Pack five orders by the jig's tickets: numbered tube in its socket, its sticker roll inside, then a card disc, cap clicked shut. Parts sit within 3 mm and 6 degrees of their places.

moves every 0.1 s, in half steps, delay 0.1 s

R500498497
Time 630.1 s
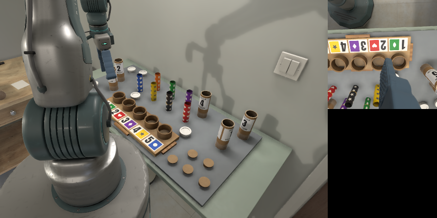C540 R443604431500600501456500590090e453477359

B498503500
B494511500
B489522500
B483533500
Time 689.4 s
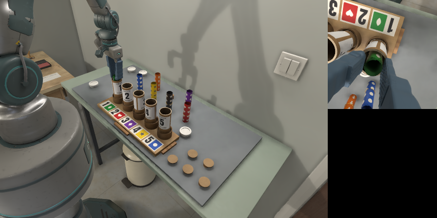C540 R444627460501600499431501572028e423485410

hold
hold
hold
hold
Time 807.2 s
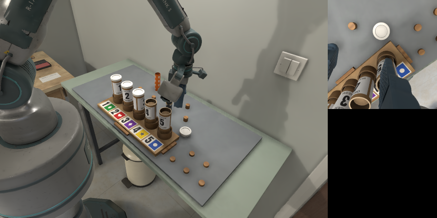C540 R521628400499600501486501401066e464493379

R533598482500476497500
R522600488499484499500
R511586494499490499500
R503566500500496497500
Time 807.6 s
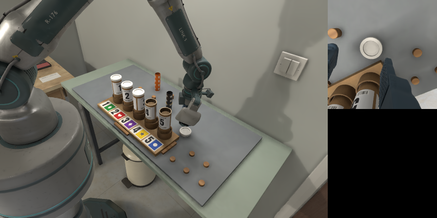C540 R528648396499600500502500400066e478507381

R499538501
R497514500
hold
hold
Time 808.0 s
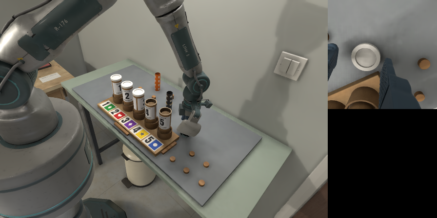C540 R529656396500600500503500400066e480510381

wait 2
R497498503
hold
R496498502
hold
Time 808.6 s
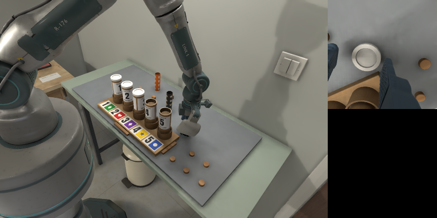C540 R529656397500600500503500400066e480510382

hold
R496514502
R493532502
R494538503
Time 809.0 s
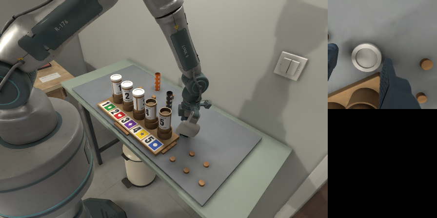C540 R528659397500600500503500400066e482512382

R497528503
R497514503
hold
hold
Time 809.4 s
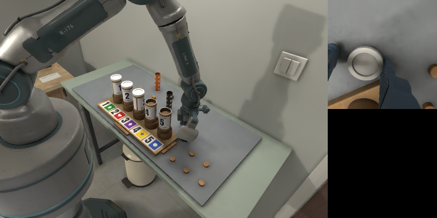C540 R528663398500600500503500400066e483515383

hold
R499498499500500500477
hold
hold
hold
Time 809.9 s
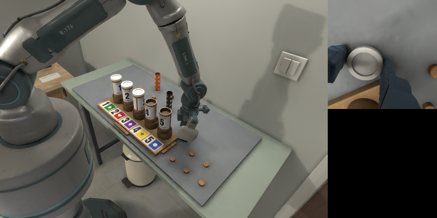C540 R528663397500600500503500400050e483516383

R497492500
R497472500
R497446500500500500490
R497418500
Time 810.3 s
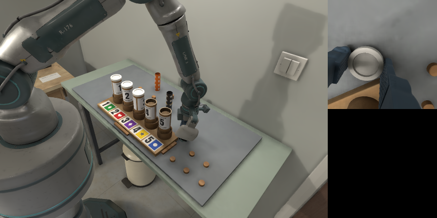C540 R528658397500600500503500400050e481511382

R497402500
R490396502
R482396505
R469400507500502500500
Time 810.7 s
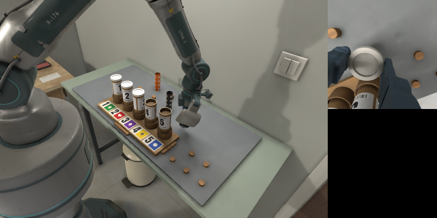C540 R526637398500600500503500400050e469497379

R455410510499504501500
R440426515499504501500
R428444518500506500500
R414464519500506500500
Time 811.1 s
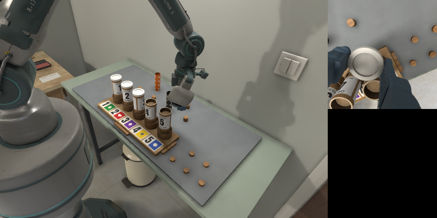C540 R514621401501600500499500400050e454485378

R404480520500506503500
R405496523500506503500
R413508520501506501500
R435516514500506500500
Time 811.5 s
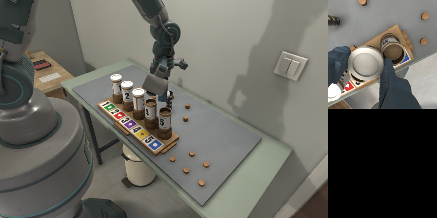C540 R495619405501600500495500400050e443479379

R458518507
R480512504
hold
hold
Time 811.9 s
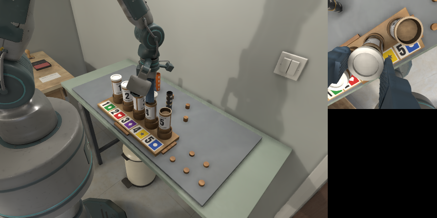C540 R490622407500600500493500400050e442479381

hold
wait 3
R497498497
hold
hold
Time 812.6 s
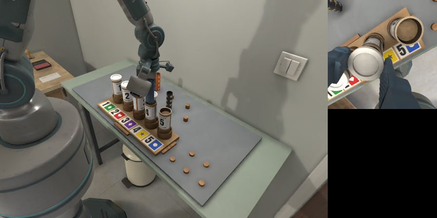C540 R490622407500600500493500400050e442479380

R499498499
hold
R499504499501500501500
R497514500
R496522499501500501500
R496522499
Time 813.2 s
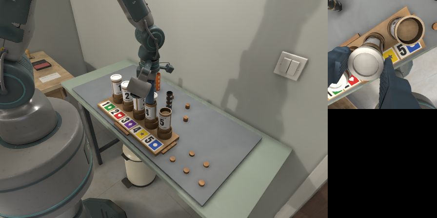C540 R489625407499600500493500400050e445481381

R497520500
R497522500
R499524499
R499530499
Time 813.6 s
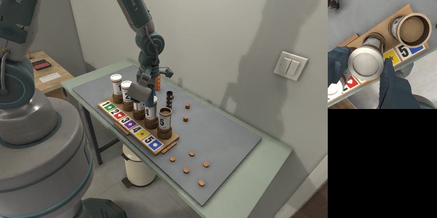C540 R489629407499600501493501400050e447482383

R497530500
R494518497
R496514499
R496504499497500503500
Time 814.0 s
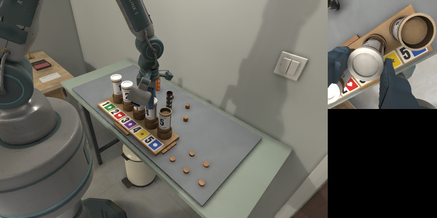C540 R489630407500600503493503400050e449483383

R496496499499500501500
R496488499500500500500
R496486499
R496488499
